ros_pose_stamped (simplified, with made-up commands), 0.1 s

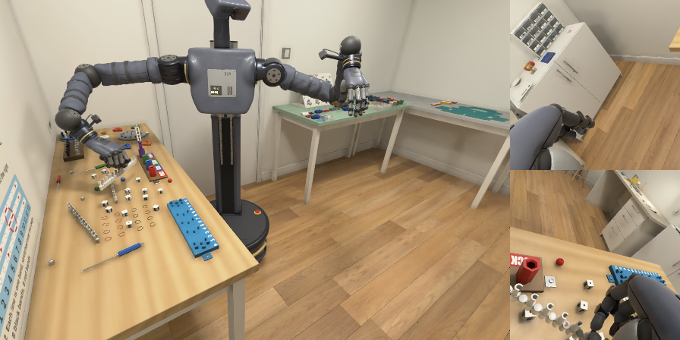R 427 -365 91, 1 9 -100, 13 99 9, 0, tips 18 36 106, 20 54 108, 6 45 65, -10 41 58, -22 41 52. L 389 459 320, 0 0 -100, -100 0 0, 96, tips 15 12 123, 21 -106 124, 4 -106 125, -13 -107 122, -28 -104 102. Base. Camera 1261 83 530, -88 6 -47, 5 100 3
right_pose: {position: {x: 0.4265, y: -0.3649, z: 0.0914}, orientation: {x: 0.063, y: 0.997, z: 0.043, w: 0.000}}
right_gripper: {position: 0.0000}
right_thumb: {thumb_x: 0.0177, thumb_y: 0.0359, thumb_z: 0.1058}
right_index: {index_x: 0.0195, index_y: 0.0537, index_z: 0.1078}
right_middle: {middle_x: 0.0064, middle_y: 0.0447, middle_z: 0.0647}
right_ring: {ring_x: -0.0096, ring_y: 0.0415, ring_z: 0.0579}
right_little: {little_x: -0.0217, little_y: 0.0409, little_z: 0.0522}
left_pose: {position: {x: 0.3893, y: 0.4589, z: 0.3201}, orientation: {x: 0.707, y: -0.707, z: 0.000, w: 0.000}}
left_gripper: {position: 0.0960}
left_thumb: {thumb_x: 0.0150, thumb_y: 0.0120, thumb_z: 0.1231}
left_index: {index_x: 0.0211, index_y: -0.1057, index_z: 0.1242}
left_middle: {middle_x: 0.0040, middle_y: -0.1062, middle_z: 0.1253}
left_ring: {ring_x: -0.0125, ring_y: -0.1069, ring_z: 0.1215}
left_little: {little_x: -0.0281, little_y: -0.1044, little_z: 0.1022}
base: {forward: 0.0000, left: 0.0000, turn_left: 0.000}

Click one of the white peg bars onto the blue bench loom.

right_pose: {position: {x: 0.4478, y: -0.3543, z: 0.0923}, orientation: {x: 0.145, y: 0.988, z: 0.047, w: 0.004}}
right_thumb: {thumb_x: 0.0184, thumb_y: 0.0394, thumb_z: 0.1042}
right_index: {index_x: 0.0200, index_y: 0.0504, index_z: 0.1059}
right_middle: {middle_x: 0.0065, middle_y: 0.0448, middle_z: 0.0647}
right_ring: {ring_x: -0.0097, ring_y: 0.0409, ring_z: 0.0582}
right_little: {little_x: -0.0211, little_y: 0.0401, little_z: 0.0529}
left_pose: {position: {x: 0.3892, y: 0.4589, z: 0.3201}, orientation: {x: 0.707, y: -0.707, z: 0.000, w: 0.000}}
